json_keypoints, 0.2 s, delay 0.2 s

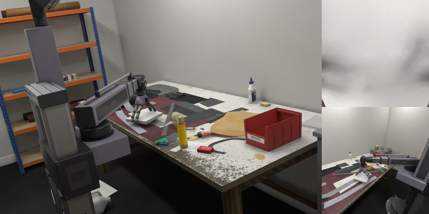R 501 429 38, 0 0 -100, 94 35 0, 126, tips 19 -92 134, 18 90 136, -18 90 136, -18 -93 134. Camera -327 -1371 667, 45 85 -28, 85 -50 -14
{"arm": {"points": [501.3, 428.5, 158.2, 432.9, 403.0, 38.2, 569.5, 454.8, 38.2], "thumb": [18.9, -92.3, 134.3], "index": [18.4, 89.7, 136.3], "middle": [-18.4, 89.8, 136.2], "ring": [-18.4, -93.1, 134.4]}}

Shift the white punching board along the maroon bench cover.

{"arm": {"points": [466.0, 447.8, 158.7, 395.3, 429.7, 38.7, 536.6, 466.6, 38.8], "thumb": [18.8, -60.7, 146.1], "index": [18.4, 47.7, 149.3], "middle": [-18.4, 48.8, 149.2], "ring": [-18.4, -54.3, 148.7]}}
